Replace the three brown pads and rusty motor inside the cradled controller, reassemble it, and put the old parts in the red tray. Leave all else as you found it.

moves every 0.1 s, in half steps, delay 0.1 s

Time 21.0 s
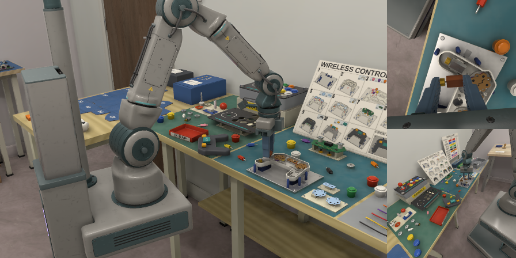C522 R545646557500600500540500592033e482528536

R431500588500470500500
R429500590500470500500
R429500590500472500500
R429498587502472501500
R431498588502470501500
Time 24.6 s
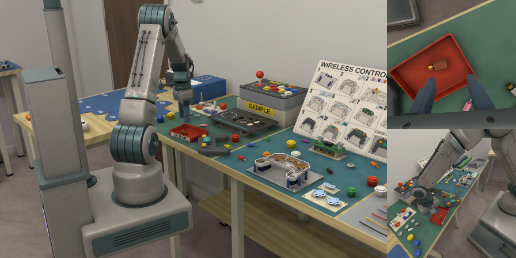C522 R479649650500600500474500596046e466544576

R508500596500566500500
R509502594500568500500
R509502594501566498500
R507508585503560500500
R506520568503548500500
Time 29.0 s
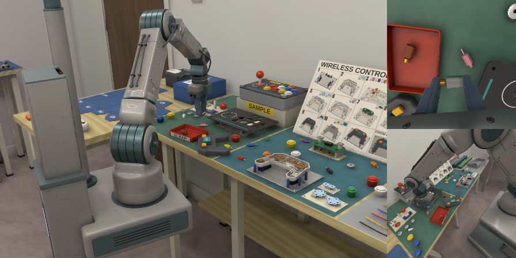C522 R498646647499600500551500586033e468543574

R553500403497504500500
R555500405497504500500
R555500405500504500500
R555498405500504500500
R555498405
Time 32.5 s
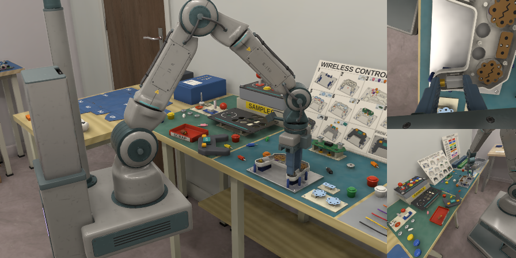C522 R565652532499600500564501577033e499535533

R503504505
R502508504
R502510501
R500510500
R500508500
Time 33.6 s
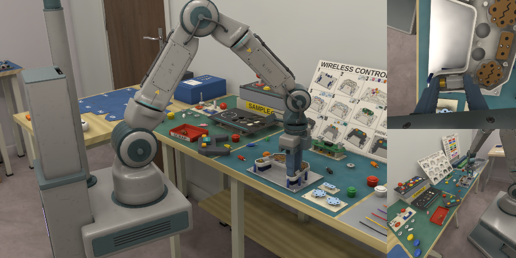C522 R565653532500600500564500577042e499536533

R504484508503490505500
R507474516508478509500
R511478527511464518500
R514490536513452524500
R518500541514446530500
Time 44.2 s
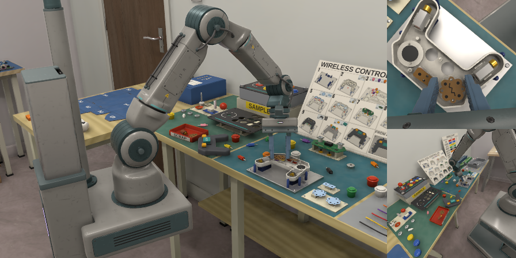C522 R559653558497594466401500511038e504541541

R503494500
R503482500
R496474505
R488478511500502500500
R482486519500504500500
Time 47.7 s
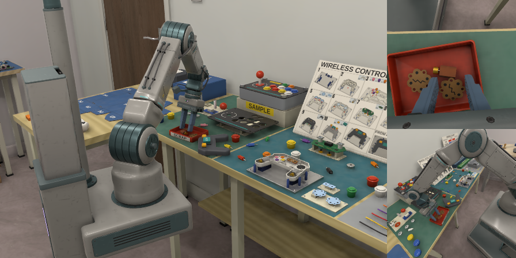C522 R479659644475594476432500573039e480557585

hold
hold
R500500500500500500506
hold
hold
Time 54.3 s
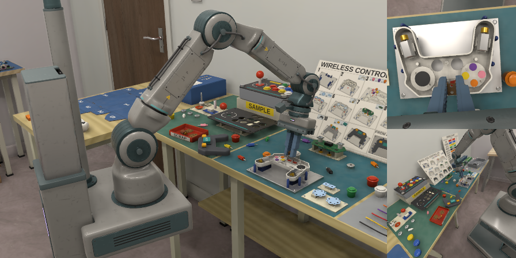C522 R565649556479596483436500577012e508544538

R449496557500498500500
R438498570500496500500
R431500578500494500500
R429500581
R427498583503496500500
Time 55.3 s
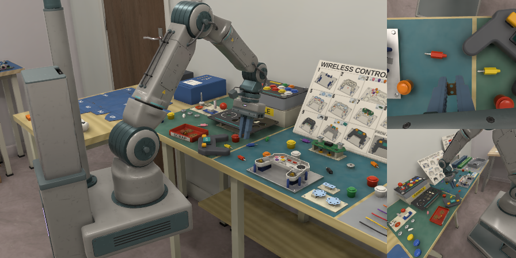C522 R529648596482597482431500572012e493539553

R427500583
R427500583500496500500
R427500583500494500500
R427500583
R429500581503496500500
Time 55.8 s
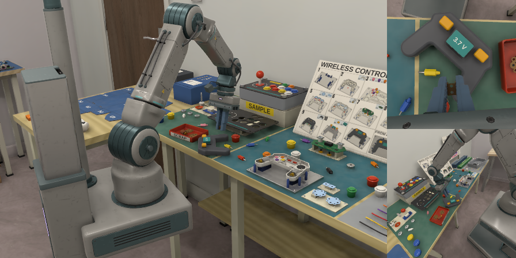C522 R509648617483597481428501569012e486542563

R429500581503494500500
R429500581
R435506573500496500500
R447514560500496500500
R465528538
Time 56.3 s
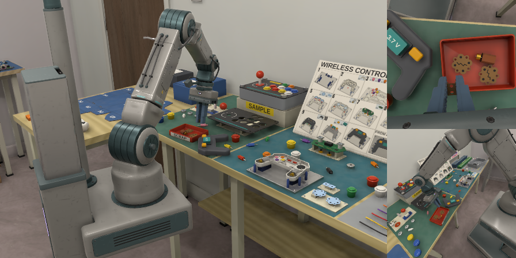C522 R492650637484597481425500566012e481548575

R483544520
R495550506
R500544500
R500528500
hold
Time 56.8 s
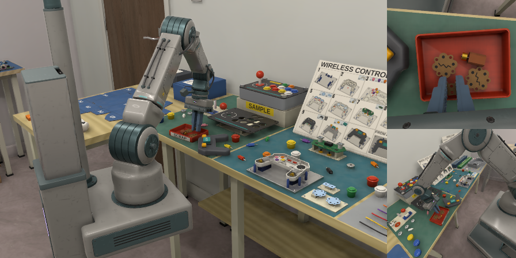C522 R489660640484597481425500566012e482553580

hold
hold
hold
R501500498504500495514
R501500498509500492531
hold
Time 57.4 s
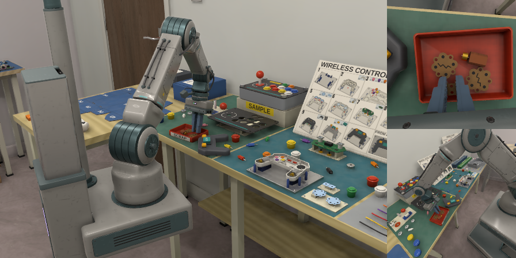C522 R490661640486598483425501566039e481551579

R500496500
R500474500
R500450497
R510444485500496500500
R522454468499494502500
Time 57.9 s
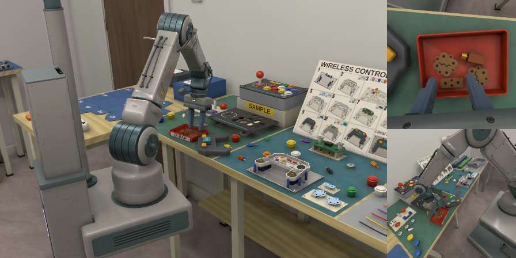C522 R490654639488598485424500566043e480547575

R537470445496492505500
R548486425495488506500
R559496411495486506500
R563500407494486508500
R566498404492486506500
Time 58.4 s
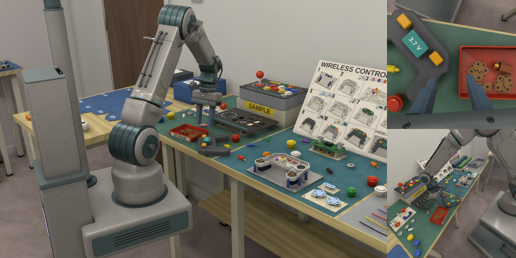C522 R502648622485597481418499558043e485541564

R566500404492484506500
R564498402493484505500
R564498402493486505500
R566498404492486506500
R566500404492484506500
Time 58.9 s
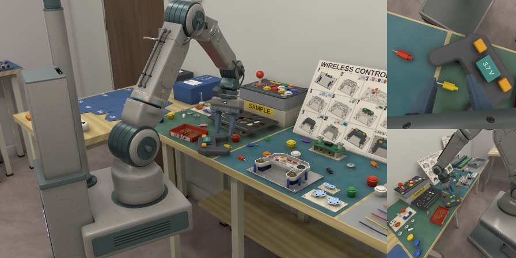C522 R519648596483595473411497546043e491538554

R566500401490484505500
R564498402492486504500
R566498404492486504500
R566500404492484504500
R566500404490484505500
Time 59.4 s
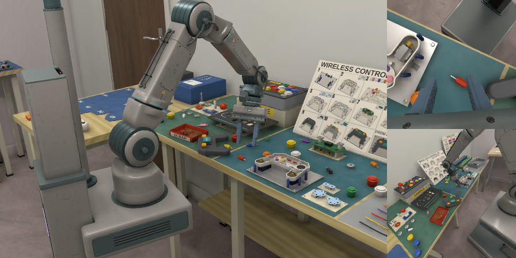C522 R537648571483592464406496534043e496538546

R566498404490486505500
R566498404492486504500
R567498402493486502500
R566498404492484504500
R566498404490484502500
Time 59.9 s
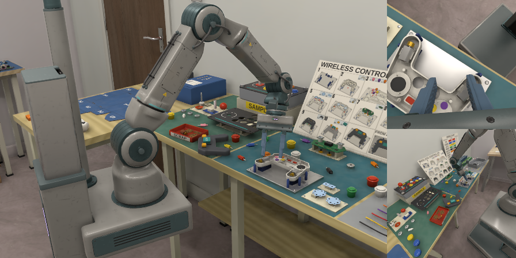C522 R554648545485588456402494521043e504540539

R567498405490486502500
R566498404490486502500
R565500405492486501500
R561500413492486501500
R551508428493488502500
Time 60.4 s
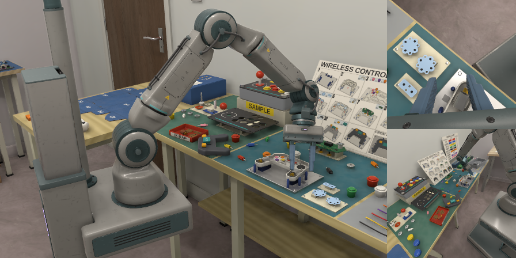C522 R572648520489584447401493508043e512545532

R541520446494490500500
R522534468
R506542490
R500530500
hold
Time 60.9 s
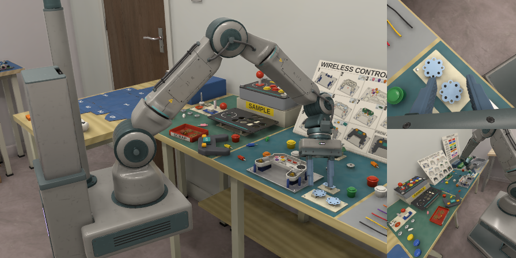C522 R579655510492582444400492503043e517550531

R499500502
hold
hold
hold
R500508497508502491500
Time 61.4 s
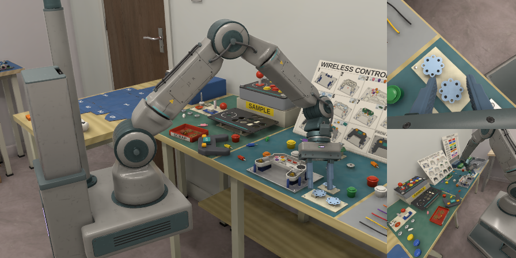C522 R579656510492582444400492503043e517550531

R500518497513502485500
R500518497510502488500
R501514498505500494500
hold
R498502499
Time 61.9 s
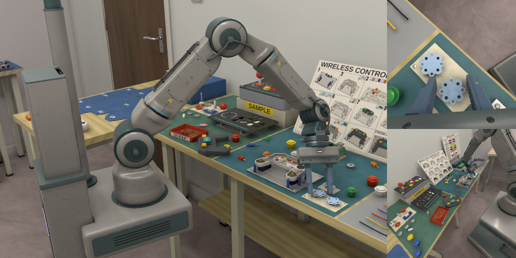C522 R579659510498586450400500504043e516548529

hold
hold
R500500500500500500493
hold
hold
hold
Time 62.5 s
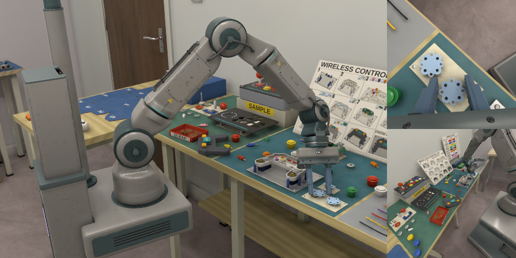C522 R579659510498587450400500504038e516548529

R500496500
R500480500
R500462500
R499454502
R497454510
R490466528500502500500
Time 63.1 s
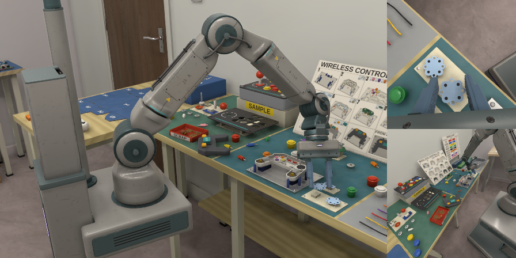C522 R579652510499587450400501504038e512544529

R480480548
R470492572499502502500
R465498588500504500500
R462500594500504500500
R461500595500504500500
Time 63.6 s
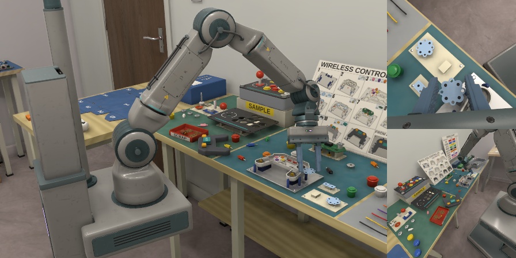C522 R572648527498587450400501506038e507542536

R461500595502504501500
R462500594502504501500
R464502585500504500500
R469504576
R476512559500502500500
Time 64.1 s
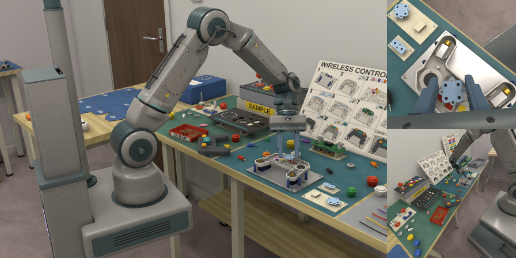C522 R562648551496586450400501509038e504543545

R483518538
R493514518
hold
hold
hold
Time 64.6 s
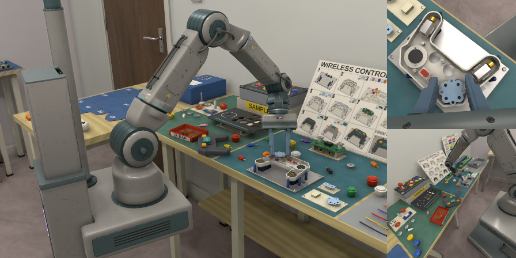C522 R559650558495586450400500510038e505545548

hold
R500504497
R498510496
R500512497
R500510500
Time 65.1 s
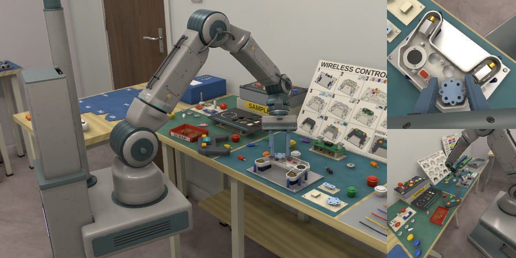C522 R559652557495586450401500510038e505545548

R500506500
R498502499500500500505
hold
hold
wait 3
R503482490500506500500
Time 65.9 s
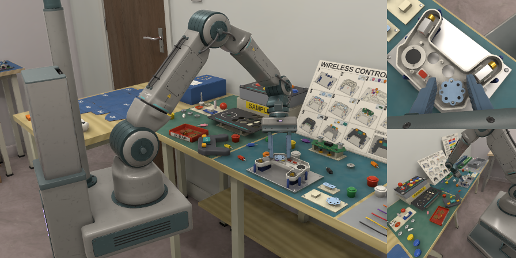C522 R559653557495587450401500510043e506545548

R508466478500516500500
R516470456500534500500
R522486440500550500500
R528498424500560500500
R529500420500564500500
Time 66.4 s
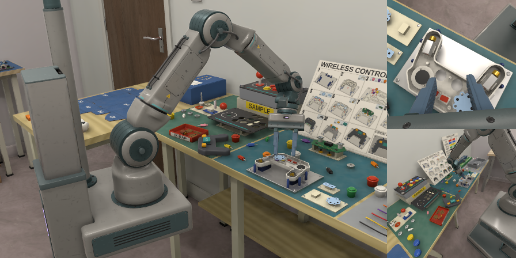C522 R563648547482586453407500537043e510546542

R530500418500566500500
R530500421500566500500
R532500422500564500500
R532500422500564500500
R533500421501564498500
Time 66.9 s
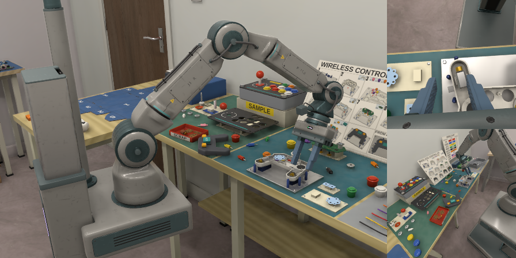C522 R571647526458586472445500583043e521554531

R535500422501566498500
R535502425500564500500
R534506429500560500500
R526514441500550500500
R519526456500536500500
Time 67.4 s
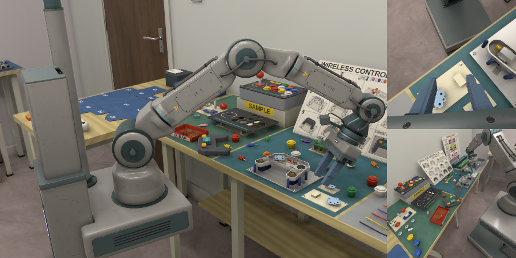C522 R580648506450587500499500600043e530564516

R511538478500520500500
R505542494
R500528503
hold
hold
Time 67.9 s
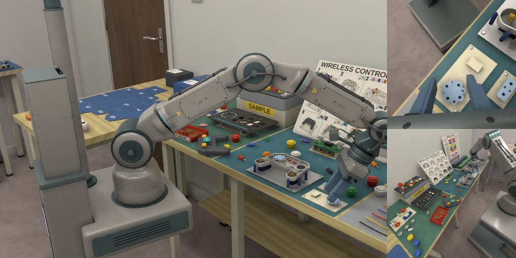C522 R582656503450586506512500599043e533569514

hold
R501508498500498500500
R503516500
R503516500498498499500
R502512501
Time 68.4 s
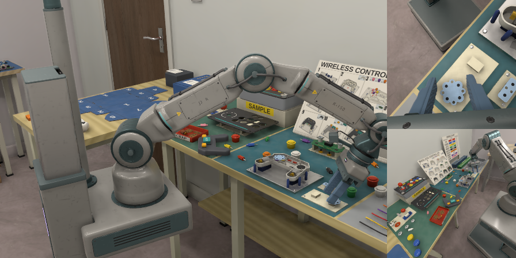C522 R583658502450586506511500599043e534570514

R500506500
hold
hold
hold
R500498500500500500493
hold
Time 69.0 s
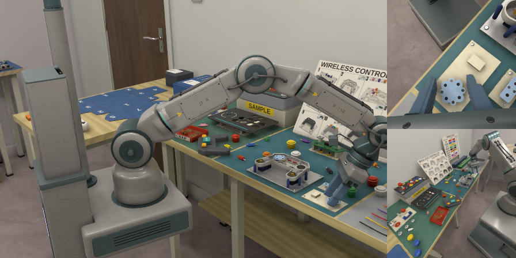C522 R583660502450587505511501599043e534570514

hold
hold
R500490500
R500470500
R499454502
R498450506
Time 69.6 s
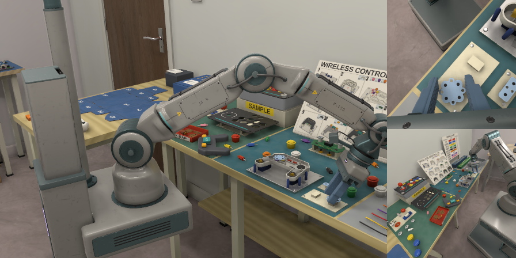C522 R583655502451587505511501599039e532568514

R492458522
R485474545
R477488570502500501500
R475496589
R471498599
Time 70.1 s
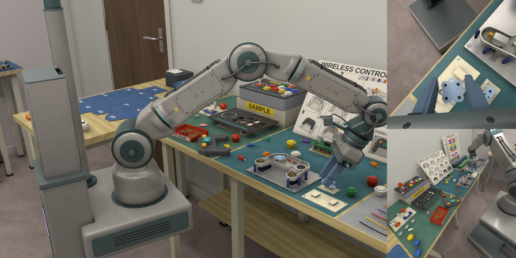C522 R579648514450587505510500599039e528561521

R469500602
R470500600
R471502593
R478506576
R484516552
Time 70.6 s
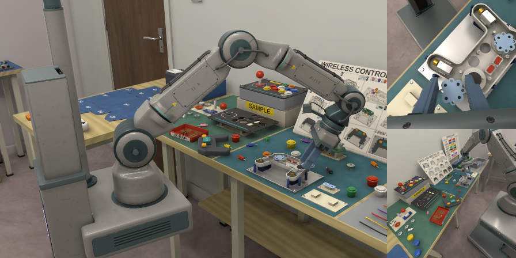C522 R571648539450587505510500599039e522556532

R491518529
R495510512
hold
hold
R501506498
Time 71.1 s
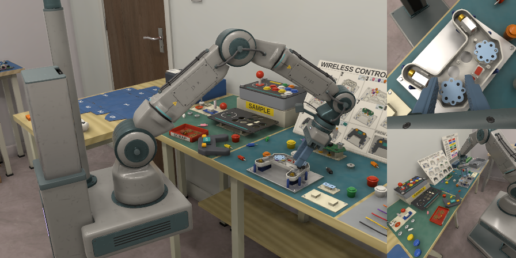C522 R569651545450586505510500599039e522556533

R503512500
R503512500
R500508500
R498504499
R500502500500500500505
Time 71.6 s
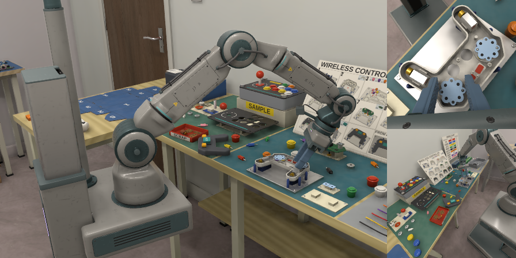C522 R570653545450586505510500599039e523557533

hold
hold
hold
R504482495500506497500
R510468488500514494500
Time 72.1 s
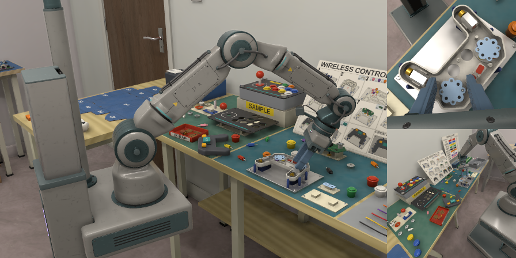C522 R570653545450586505511500599043e523557533

R523470473498530493500
R536486460498546490480
R544496451496556489500
R544500448495558488500
R545504447495558488500
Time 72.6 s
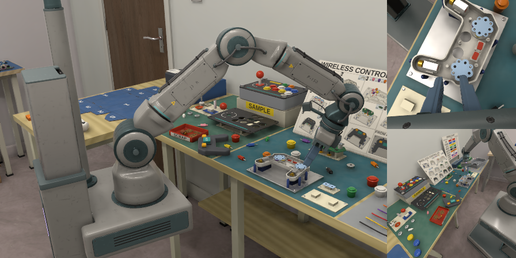C522 R578648536462590519545500589024e522554526

R544506448493556489500
R538516456494546492500
R527528468494534495500
R514538483495518496500
R505536494
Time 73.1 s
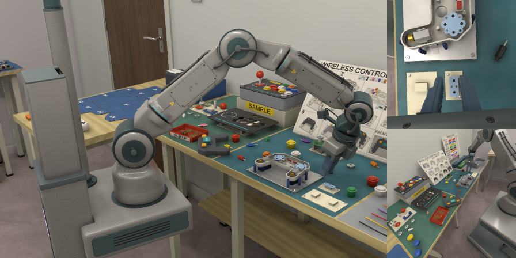C522 R588652524478594527578500563024e524556522

R500524500
hold
hold
hold
R503508503
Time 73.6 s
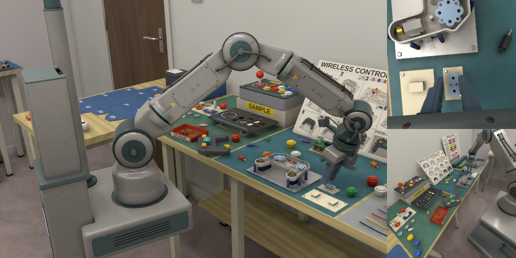C522 R588656524479594526578500563024e525557523

R505516504
R503516503502500501500
R500512500
hold
hold
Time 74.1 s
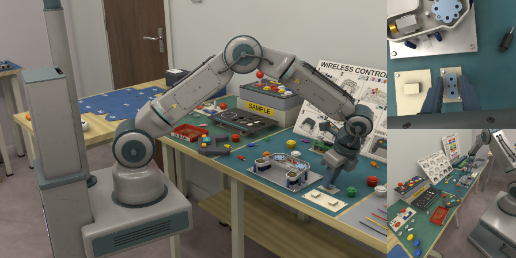C522 R588660525478594527578500563024e526559522

R500500500
hold
hold
hold
R500500500500500500491
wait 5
R500496500
